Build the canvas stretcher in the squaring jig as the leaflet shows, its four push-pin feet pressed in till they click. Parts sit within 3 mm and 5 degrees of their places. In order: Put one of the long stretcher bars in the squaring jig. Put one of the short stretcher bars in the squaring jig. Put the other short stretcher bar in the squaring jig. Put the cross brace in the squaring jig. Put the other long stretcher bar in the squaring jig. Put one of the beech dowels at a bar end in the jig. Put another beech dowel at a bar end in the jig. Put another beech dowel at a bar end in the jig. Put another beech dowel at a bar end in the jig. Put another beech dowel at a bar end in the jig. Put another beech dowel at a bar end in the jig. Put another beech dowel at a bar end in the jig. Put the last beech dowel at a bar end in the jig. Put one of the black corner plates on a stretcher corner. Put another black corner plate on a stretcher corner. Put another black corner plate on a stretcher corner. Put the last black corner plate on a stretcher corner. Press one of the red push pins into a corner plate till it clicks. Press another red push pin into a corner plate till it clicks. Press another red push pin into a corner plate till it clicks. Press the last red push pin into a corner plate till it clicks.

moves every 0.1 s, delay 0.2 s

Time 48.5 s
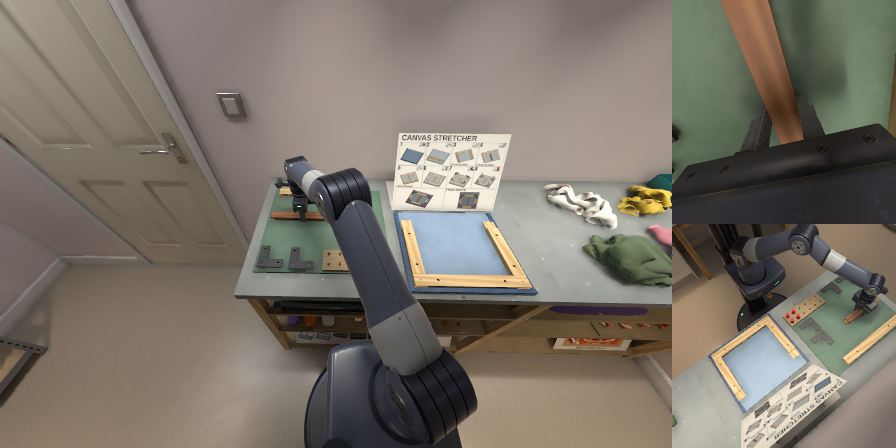C549 R470664401500600500504500600033e503573329

R536470489500511501500
R545481486499514500500
R552489485499516500500
R552495485500516500500
R553498484500517500500
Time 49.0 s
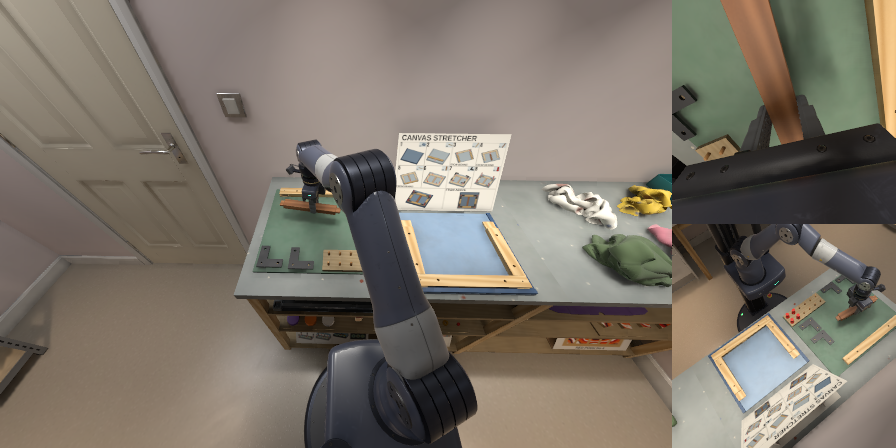C549 R484650397500600500520500598033e512559324

R552499484500517500500
R553499484500516500500
R552499484500516499500
R552500484499517499500
R552500485500516500500
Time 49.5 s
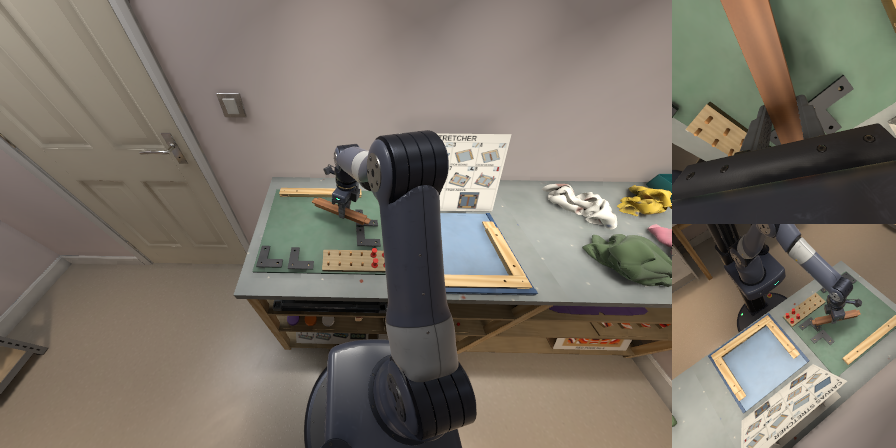C549 R512649389499600501549500587033e526548317

R553500485500516500500
R552499484500516500500
R553500484500517500500
R552500485500517499500
R552500485500516499500
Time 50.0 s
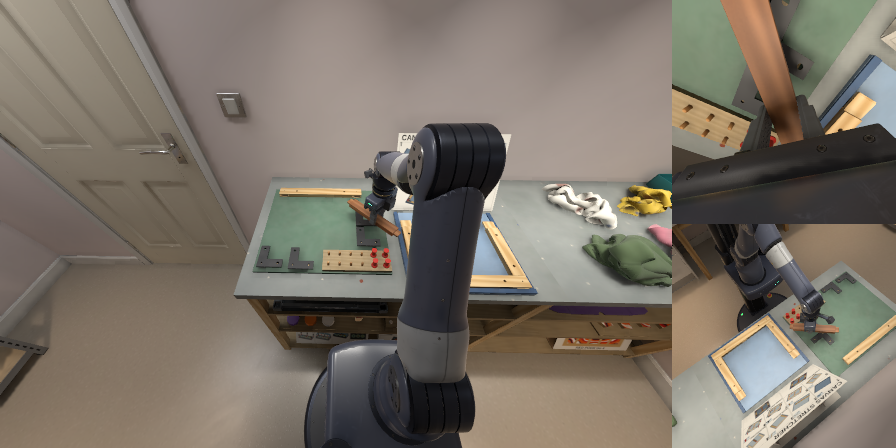C549 R542650380499600501576500565033e541542310

R552500484500516500500
R551500484500516500500
R551500484500516499500
R552501485500517499500
R552502485500517500500
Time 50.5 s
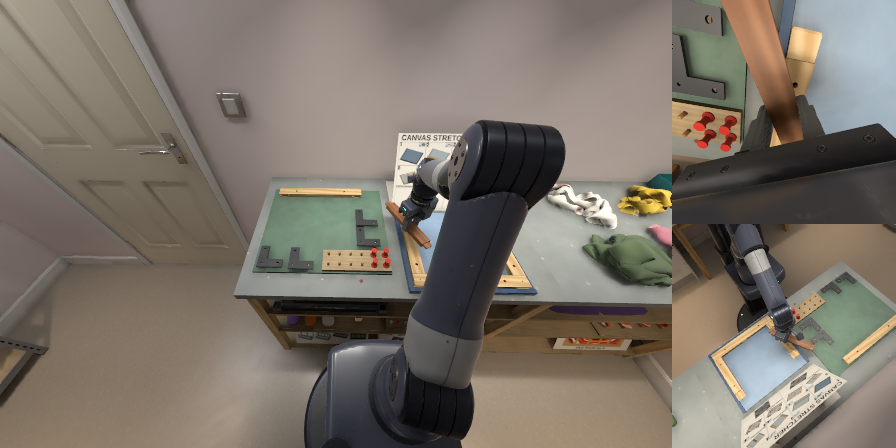C549 R567650372499600501591500542033e551541307

R551504485500516500500
R550507485499516500500
R547515486499515500500
R542522487500513499500
R529524491501509499500
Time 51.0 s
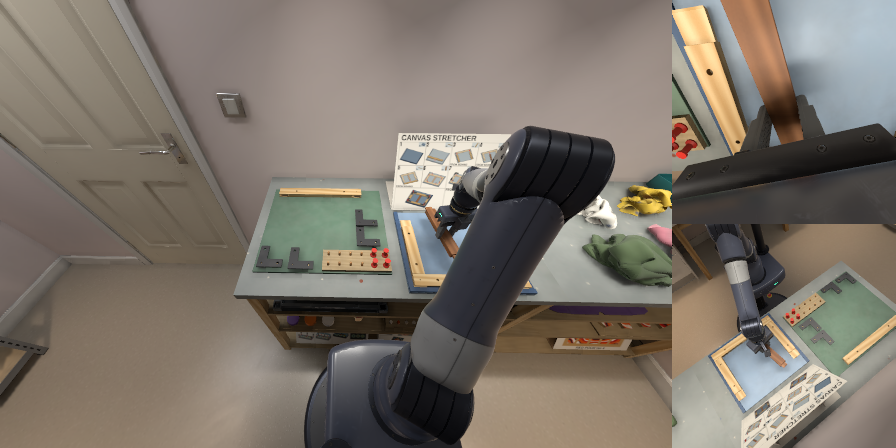C549 R598653363499600500600501509033e566544305

R513521496501504499500
R504513498
R500504499500500500500
hold
hold
